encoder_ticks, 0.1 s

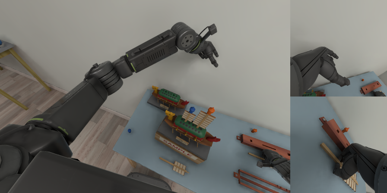R joints 0 64 -35 74 20 -24 48, 404 -564 -2, -5 -24 -97, 98 -22 0, 1, tips 14 29 90, 15 48 91, 5 37 62, -8 34 56, -18 33 50. L joints 74 7 -61 72 66 -52 68, 609 -160 419, -18 -77 -61, -98 17 8, 48, tips 13 2 104, 13 -81 105, 5 -36 62, -9 -34 55, -18 -33 50. Torso joints 851. Base. Head 15 52. Camera 126 17 714, 59 16 -79, 25 -97 0
2043,2781,1650,2886,2276,1778,2598,1,14,29,90,15,48,91,5,37,62,-8,34,56,-18,33,50,2888,2123,1359,2870,2799,1456,2820,48,13,2,104,13,-81,105,5,-36,62,-9,-34,55,-18,-33,50,851,0,0,2048,2213,2640

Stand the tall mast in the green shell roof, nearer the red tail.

2044,2781,1649,2884,2278,1779,2597,2,14,29,90,15,47,91,5,37,63,-8,33,56,-18,32,50,2888,2122,1358,2868,2800,1456,2819,49,13,2,104,12,-81,105,5,-36,62,-9,-34,55,-17,-32,50,851,0,0,2048,2214,2640
